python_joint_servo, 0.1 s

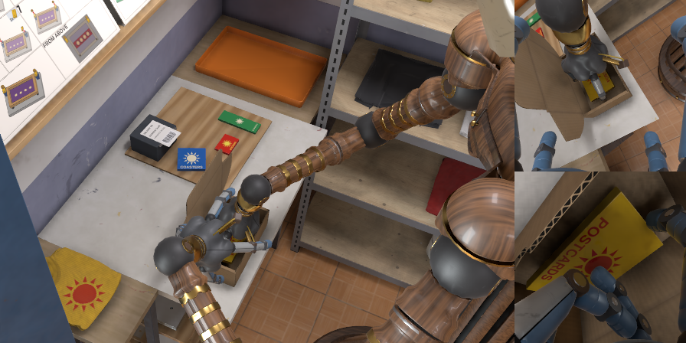R joints 58 34 -104 104 18 -86 61, 597 -125 42, 27 -5 -96, 95 -16 27, 0, tips 0 34 118, 81 0 181, 0 -2 161, -82 0 181. L joints 58 49 -84 109 93 -82 47, 560 55 314, -20 -72 -67, -98 8 20, 195, tips 0 110 179, 110 0 179, 0 -110 179, -110 0 179. Torso joints 574. Base. Camera 367 880 1555, 10 -64 -76, -97 -24 7
right.servo_j([1.013, 0.585, -1.821, 1.811, 0.319, -1.500, 1.068])
right.gripper.move(0.000)
right.move_thumb(0.000, 0.034, 0.118)
right.move_index(0.081, 0.000, 0.181)
right.move_middle(0.000, -0.002, 0.161)
right.move_ring(-0.082, 0.000, 0.181)
left.servo_j([1.015, 0.847, -1.465, 1.910, 1.619, -1.438, 0.816])
left.gripper.move(0.195)
left.move_thumb(0.000, 0.110, 0.179)
left.move_index(0.110, 0.000, 0.179)
left.move_middle(0.000, -0.110, 0.179)
left.move_ring(-0.110, 0.000, 0.179)
torso.move(0.574)
base.move(0.000, 0.000, 0.000)

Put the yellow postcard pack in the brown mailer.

right.servo_j([1.019, 0.577, -1.832, 1.787, 0.308, -1.471, 1.063])
right.move_thumb(0.000, 0.034, 0.121)
right.move_index(0.069, 0.000, 0.181)
right.move_middle(0.000, -0.010, 0.155)
right.move_ring(-0.069, 0.000, 0.181)
